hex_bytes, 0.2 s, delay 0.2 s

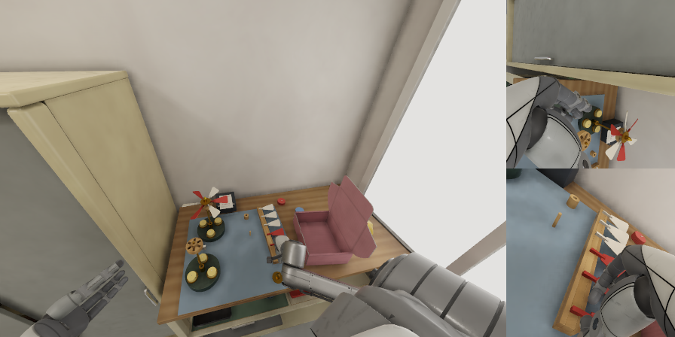R 118 780 432, 0 100 0, -10 0 100, 7, tips 17 34 122, 18 68 124, 7 47 81, -11 43 71. L -321 414 194, 41 1 91, 50 -84 -21, 104, tips 9 10 133, 25 -112 135, 6 -113 135, -11 -113 131. Base. Camera 1626, 0 56 83, 100 0 0

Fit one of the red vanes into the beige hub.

800800800800800800EF1800800800800800800800800800800800800800800800800800800000800800800800800800800800800800800800800800800
